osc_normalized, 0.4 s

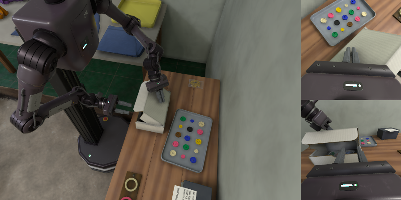R 320 -110 120, 100 2 -7, 2 -100 0, 37. L 485 -21 129, 39 -44 -81, -75 -66 0, 5. Base. Camera 568 -634 997, -14 56 -81, 97 23 0

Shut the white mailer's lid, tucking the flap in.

[0.015, 0.343, 0.117, 0.001, 0.002, -0.002, -0.28, 0.003, 0.005, -0.001, 0.000, 0.000, 0.000, 0.86, 0.000, 0.000, 0.000]
